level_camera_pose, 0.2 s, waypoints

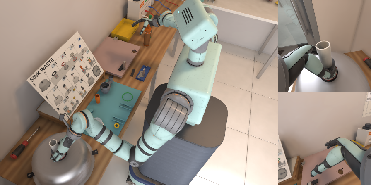R 35 782 1153, -72 58 -39, -48 0 88, 81, tips 13 -10 103, 18 89 104, 3 90 105. L -310 918 398, -57 81 9, 13 -2 99, 57, tips 13 -4 105, 20 -74 105, 6 -75 105. Base. Camera 1839, 5 77 63, 100 -6 0
R509695538428558461452500588081t500500500i500500500m500500500 L423729349443581509513498599057t500500500i500500500m500500500 B500500500

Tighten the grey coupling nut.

L423730351446582481466500594057
